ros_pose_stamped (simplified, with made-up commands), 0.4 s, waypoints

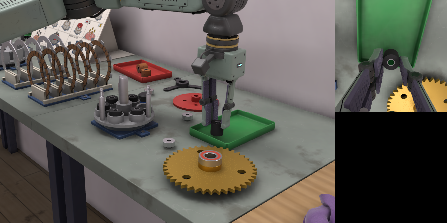R 573 -495 56, 0 0 -100, -8 -100 0, 26. Base. Camera -193 -908 417, 76 53 -38, 58 -81 1
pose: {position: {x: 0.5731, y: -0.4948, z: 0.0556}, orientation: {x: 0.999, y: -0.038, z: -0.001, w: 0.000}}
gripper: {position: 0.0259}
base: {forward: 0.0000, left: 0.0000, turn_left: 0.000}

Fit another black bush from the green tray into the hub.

pose: {position: {x: 0.5659, y: -0.4345, z: 0.1277}, orientation: {x: 0.958, y: -0.286, z: 0.001, w: 0.000}}
gripper: {position: 0.0146}
